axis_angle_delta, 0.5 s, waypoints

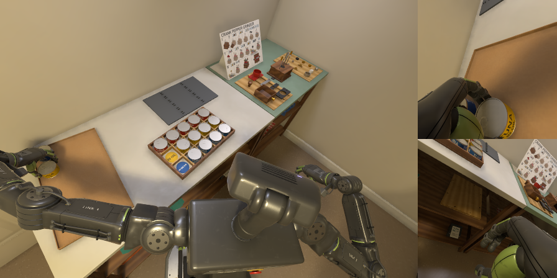R 275 -397 35, 7 5 -100, 92 38 9, 28, tips 15 25 124, 24 68 125, 6 69 125, -10 40 66, -22 39 59. L 346 725 41, -1 1 -100, -93 37 1, 59, tips 15 -9 124, 24 -84 125, 6 -83 125, -10 -41 58, -21 -40 53. Base. Camera -90 165 851, 59 -14 -80, -7 -99 12

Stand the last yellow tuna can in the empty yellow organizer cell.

right position: 0.0 0.0 0.0; rotation: 0.78 0.63 0.00 0.1; gripper: 2.8; thumb: 0.0 0.0 0.0; index: 0.0 0.0 0.0; middle: 0.0 0.0 0.0; ring: 0.0 0.0 0.0; little: 0.0 0.0 0.0
left position: 0.1 -0.6 1.8; gripper: 4.4; thumb: 0.1 -1.8 -0.2; index: -0.1 0.9 -0.1; middle: 0.0 0.9 -0.2; ring: -0.1 -0.1 -0.2; little: 0.0 -0.1 -0.2
base: 0.0 0.0 0.0
